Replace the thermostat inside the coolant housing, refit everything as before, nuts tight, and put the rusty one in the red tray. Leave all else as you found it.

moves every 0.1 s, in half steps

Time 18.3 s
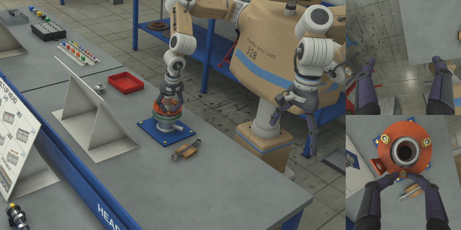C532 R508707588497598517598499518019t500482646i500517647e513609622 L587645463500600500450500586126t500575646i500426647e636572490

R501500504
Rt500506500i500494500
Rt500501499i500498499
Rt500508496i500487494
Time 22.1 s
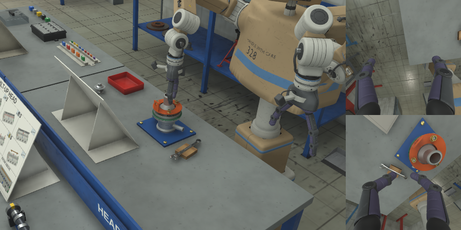C532 R510688579500600500525500597030t500477646i500524647e516593629 L586645463500600500450500586126t500575646i500426647e636572490

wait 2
Ri500499500
Rt500510502i500497502
Rt500527501i500496506
Rt500546494i500492508
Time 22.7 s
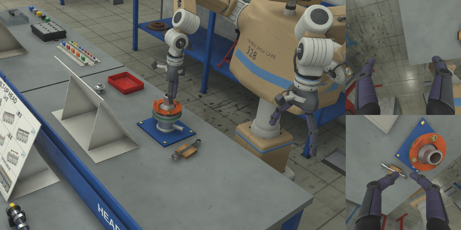C532 R510688579500600500525500597018t500488648i500522650e516593629 L586645463500600500450500586126t500575646i500426647e636572490

Rt500549485i500487505
Rt500535484i500488502
Rt500522487i500486499
Rt500520486i500482499
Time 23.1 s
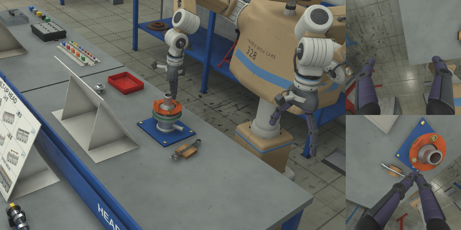C532 R510688579500600500525500597000t500521644i500530657e516593629 L586645463500600500450500586126t500575646i500426647e636572490

Rt500518486i500482499
R502500502t500515488i500481499
R501516504t500516486i500481499
R501534504t500517484i500483499
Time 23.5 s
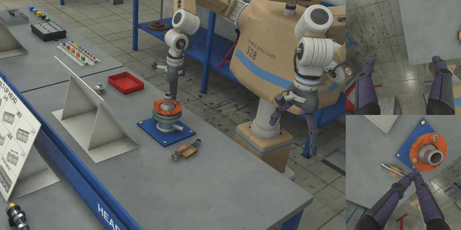C532 R510690579500600500525500597000t500519645i500531658e515594629 L587645463500600500450500586126t500575646i500426647e636572490

R503552505
R503562505t500519482
R503556505t500518484i500485499
R501538504498498500500t500516484i500486499
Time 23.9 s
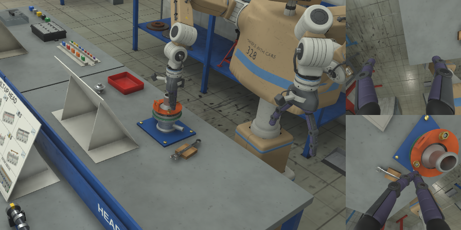C532 R510702579500600500525499597000t500519644i500530658e513602626 L586645463500600500450500586126t500575646i500426647e636572490

R495520515t500518482
R485504525t500518482i500487499
R479498524t500515485i500491500
R472496517t500515485
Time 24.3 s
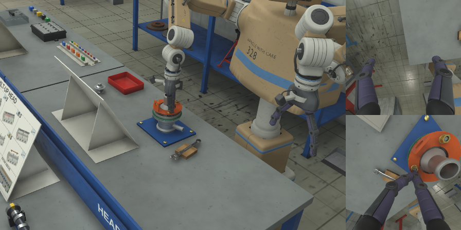C532 R509704582502600499524500597000t500517643i500528658e511604629 L587645463500600500450500586126t500575646i500426647e636572490

R462496505t500515484i500493500e496512499
R463496490t500512487i500483499e500516488
R484498476t500510489i500475499
R508496471t500510490i500472498
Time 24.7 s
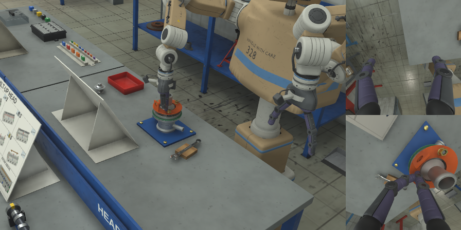C532 R502705581501600500525500597000t500520639i500533658e511606628 L585645463500600500450500586126t500575646i500426647e635572490

R525496479500500502500t500511490i500481498
R535494487i500478498 L507496504
R529496506t500511491i500485499
R519496518i500490500
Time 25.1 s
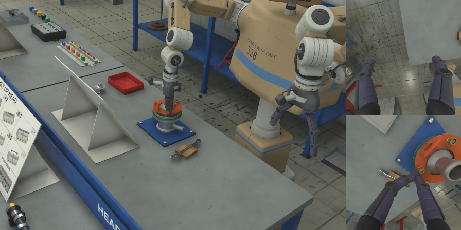C532 R508704578500600500525500597000t500520639i500531658e512606626 L587645462500600500450500586126t500575646i500426647e636572490

R507498526i500487499
R496498530t500511491i500487499
R485498525t500511491i500486498
R472498517t500512491i500487498
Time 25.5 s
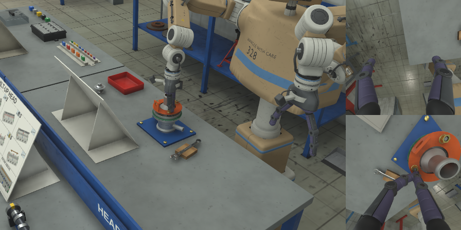C532 R509704582501600499525500597000t500519640i500532658e510605630 L587645463500600500450500586126t500575646i500426647e636572490

R465498503i500488498
R470498486t500513490i500478496
R489498473t500510493i500474495
R506496471t500509493i500471494
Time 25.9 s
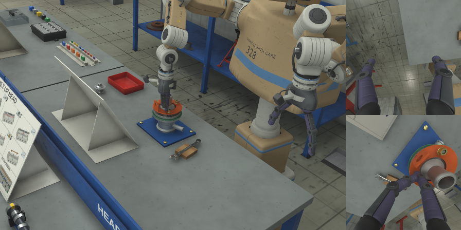C532 R503704581501600500525499597000t500525637i500532657e511606628 L586645463500600500450500586126t500575646i500426647e635572490

R523494478t500508494i500471493
R530496492t500511490i500481497
R527496506t500508493i500488499
R519498518t500508493i500488500
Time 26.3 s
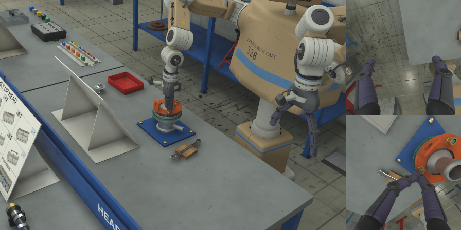C532 R508704578500600500525500597000t500525637i500531656e512606626 L587645462500600500450500586126t500575646i500426647e636572490

R507498526t500507493
R496498530i500487500
R484498527t500509491i500486500
R472498519t500507492i500487500
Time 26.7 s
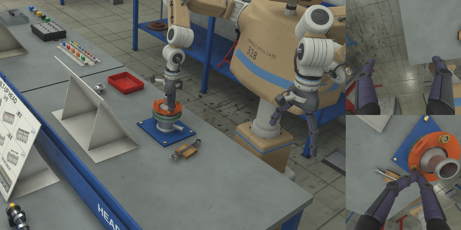C532 R509704582501600500525500597000t500524637i500533657e510605630 L587645462500600500450500586126t500575646i500426647e636572490

R467498501t500508492i500483499
R474498487t500508493i500477498
R491498474i500475497
R506496471t500507494i500472496
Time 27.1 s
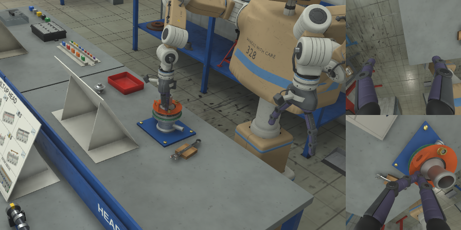C532 R503704581501600500525499597000t500524637i500534657e511606628 L586645463500600500450500586126t500575646i500426647e635572490

R521496478t500509492i500470495
R533496488t500511490i500472494
R527496506t500508493i500483498
R519496516i500486498
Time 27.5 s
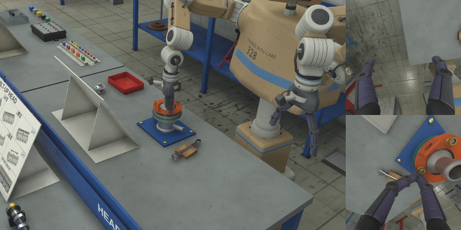C532 R508704578500600500525500597000t500523637i500530657e512606626 L587645462500600500450500586126t500575646i500426647e636572490

R509498516t500509491i500486499
Rt500509492i500488500
Rt500510492i500486499
Rt500508494i500488499
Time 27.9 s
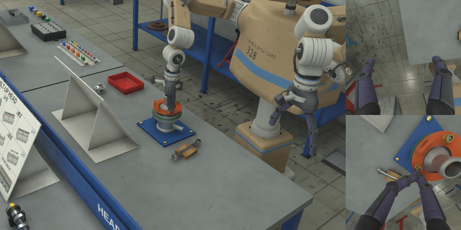C532 R509704579500600500525500597000t500524637i500532657e511606627 L586645463500600500450500586126t500575646i500426647e636572490

Rt500508493
Rt500509492i500487498
R501498504t500509493i500486498
Rt500507494i500487498
R501498506t500507494i500487499
R497498516t500508493
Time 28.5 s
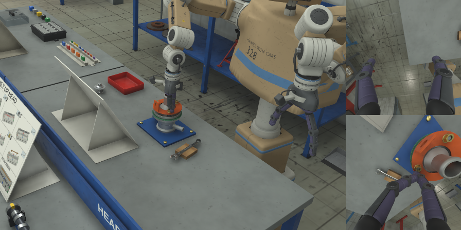C532 R509704579501600500525500597000t500525637i500531656e511606627 L586645463500600500450500586126t500575646i500426647e636572490

R493498525t500508492
R483500525i500487500
R474500519t500510490i500483499
R469498502t500508493
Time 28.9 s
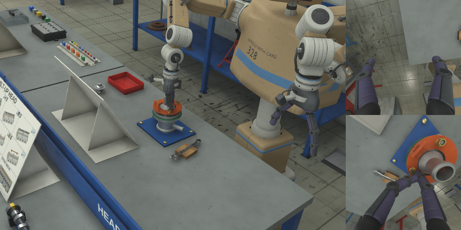C532 R507704583501600500525500597000t500526636i500536657e509606631 L587645463500600500450500586126t500575646i500426647e635572491

R475496485i500477498
R491496474i500475497
R508496471t500507494i500472496
R522496480i500470495
